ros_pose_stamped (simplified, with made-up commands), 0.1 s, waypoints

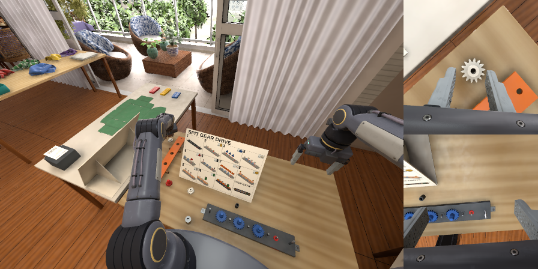R 481 -238 1122, 0 0 -100, 0 -100 0, 110. L 665 500 841, 26 25 -93, 69 -73 0, 38. Base. Camera 51 29 1597, 66 25 -71, 35 -94 0
right_pose: {position: {x: 0.4811, y: -0.2385, z: 1.1217}, orientation: {x: 1.000, y: 0.000, z: -0.001, w: 0.000}}
right_gripper: {position: 0.1100}
left_pose: {position: {x: 0.6651, y: 0.4996, z: 0.8412}, orientation: {x: -0.914, y: -0.363, z: -0.171, w: 0.069}}
left_gripper: {position: 0.0376}
base: {forward: 0.0000, left: 0.0000, turn_left: 0.000}

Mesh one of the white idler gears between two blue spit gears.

right_pose: {position: {x: 0.4812, y: -0.2394, z: 1.1215}, orientation: {x: 1.000, y: 0.000, z: -0.001, w: 0.000}}
left_pose: {position: {x: 0.6689, y: 0.5007, z: 0.8360}, orientation: {x: -0.912, y: -0.364, z: -0.176, w: 0.072}}
base: {forward: -0.0009, left: -0.0005, turn_left: 0.000}
